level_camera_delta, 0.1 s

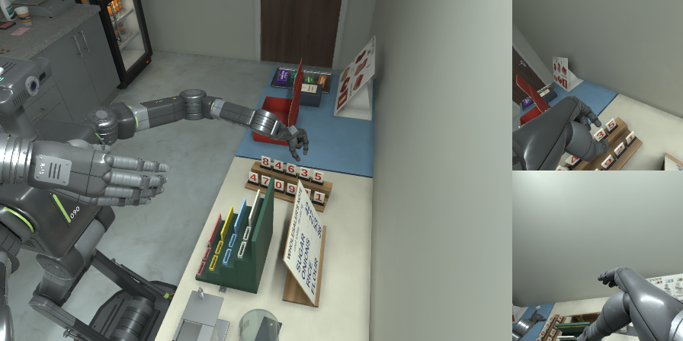R -199 376 411, 40 60 69, 88 -3 -48, 96, tips 15 -12 123, 21 106 124, 4 106 125, -13 107 122, -28 104 102. L 151 851 953, 29 94 -15, -66 8 -75, 14, tips 15 -25 125, 15 -65 126, 6 -44 75, -10 -40 66, -21 -39 59. Base. Camera 1106, -1 70 72, 100 1 0

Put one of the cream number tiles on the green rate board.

R500500500 L510535499492483505487t501488497i502514496m500500497r500500498l500500498 B500500500
